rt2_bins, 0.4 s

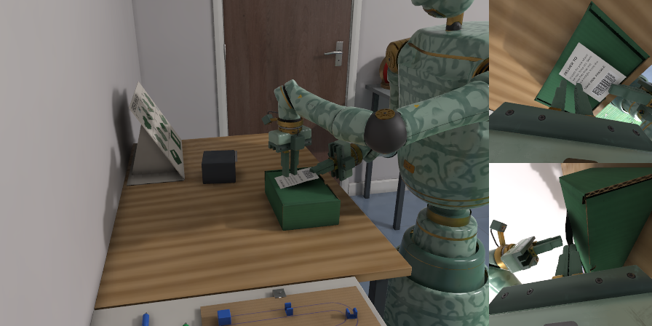R 432 -24 100, 93 35 -15, -16 -2 -99, 0. L 518 16 125, 0 0 -100, -93 -36 1, 16. Base. Camera 789 1070 595, -13 -92 -38, -99 15 -3

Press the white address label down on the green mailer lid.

0 125 127 120 128 138 128 255 129 106 102 128 128 128 217 128 128 128
